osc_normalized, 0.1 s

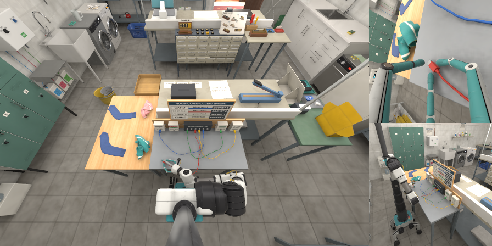R 287 179 875, 47 70 -54, -30 -45 -84, 31, tips 0 -22 200, 19 11 199, -19 11 199. Base. Head 0 60. Camera 40 -7 2019, 50 0 -87, 0 -100 0

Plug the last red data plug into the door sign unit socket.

[-0.002, 0.005, -0.014, 0.000, 0.000, 0.000, 0.65, 0.000, 0.000, 0.000, 0.000, 0.000, 0.000, 0.000, 0.000, 0.000, 0.000, 0.000, 0.000, 0.000, 0.000]
